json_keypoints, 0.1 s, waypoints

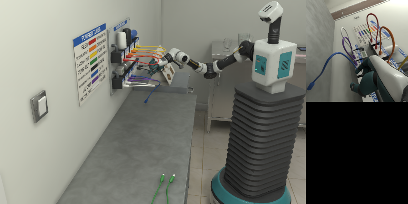R 608 -420 1033, 66 -23 -71, 70 55 47, 17, tips 15 24 124, 15 69 125, 6 43 74, -10 40 66, -22 39 59. Base. Camera 1440 1318 1668, -40 -82 -40, -90 44 0
{"arm": {"points": [528.7, -392.0, 1118.9, 595.2, -430.2, 1024.7, 620.9, -410.1, 1041.9], "thumb": [14.6, 24.3, 124.3], "index": [14.9, 68.9, 125.2], "middle": [6.2, 43.4, 74.2], "ring": [-10.1, 40.1, 65.9], "little": [-21.6, 39.4, 59.1]}, "base": [0.0, 0.0, 0.000]}

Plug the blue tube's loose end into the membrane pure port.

{"arm": {"points": [532.4, -396.2, 1115.6, 598.3, -433.7, 1020.8, 624.2, -413.7, 1038.0], "thumb": [14.8, 23.7, 124.1], "index": [14.6, 68.7, 125.2], "middle": [6.1, 43.7, 72.6], "ring": [-10.2, 40.0, 65.8], "little": [-21.4, 39.5, 59.2]}}
